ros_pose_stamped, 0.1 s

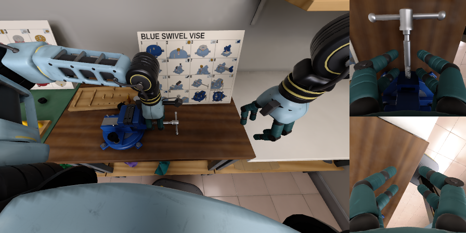R 331 -187 157, 0 -1 -100, -82 -58 1, 36, tips 19 -26 131, 19 26 131, -19 26 131, -19 -26 131. L 341 123 69, 2 -2 -100, -98 -20 -2, 30, tips 19 23 131, 19 -23 131, -19 -23 131, -19 23 131. Base. Camera 123 13 455, 55 11 -83, 19 -98 0
right_pose: {position: {x: 0.3311, y: -0.1870, z: 0.1570}, orientation: {x: 0.889, y: -0.459, z: 0.001, w: 0.004}}
right_gripper: {position: 0.0358}
right_thumb: {thumb_x: 0.0187, thumb_y: -0.0261, thumb_z: 0.1310}
right_index: {index_x: 0.0186, index_y: 0.0260, index_z: 0.1311}
right_middle: {middle_x: -0.0186, middle_y: 0.0258, middle_z: 0.1312}
right_ring: {ring_x: -0.0186, ring_y: -0.0258, ring_z: 0.1312}
left_pose: {position: {x: 0.3413, y: 0.1225, z: 0.0693}, orientation: {x: -0.774, y: 0.633, z: -0.015, w: 0.002}}
left_gripper: {position: 0.0296}
left_thumb: {thumb_x: 0.0186, thumb_y: 0.0228, thumb_z: 0.1312}
left_index: {index_x: 0.0186, index_y: -0.0231, index_z: 0.1313}
left_middle: {middle_x: -0.0186, middle_y: -0.0231, middle_z: 0.1308}
left_ring: {ring_x: -0.0186, ring_y: 0.0231, ring_z: 0.1311}
base: {forward: 0.0000, left: 0.0000, turn_left: 0.000}

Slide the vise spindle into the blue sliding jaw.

right_pose: {position: {x: 0.3333, y: -0.1614, z: 0.1506}, orientation: {x: 0.949, y: -0.314, z: -0.002, w: 0.000}}
right_gripper: {position: 0.0362}
right_thumb: {thumb_x: 0.0187, thumb_y: -0.0265, thumb_z: 0.1309}
right_index: {index_x: 0.0186, index_y: 0.0260, index_z: 0.1310}
right_middle: {middle_x: -0.0186, middle_y: 0.0264, middle_z: 0.1312}
right_ring: {ring_x: -0.0186, ring_y: -0.0264, ring_z: 0.1311}
left_pose: {position: {x: 0.3413, y: 0.1222, z: 0.1029}, orientation: {x: -0.774, y: 0.633, z: -0.015, w: 0.002}}
left_gripper: {position: 0.0293}
left_index: {index_x: 0.0186, index_y: -0.0227, index_z: 0.1313}
left_middle: {middle_x: -0.0186, middle_y: -0.0232, middle_z: 0.1308}
left_ring: {ring_x: -0.0186, ring_y: 0.0229, ring_z: 0.1311}
base: {forward: 0.0000, left: -0.0001, turn_left: 0.000}
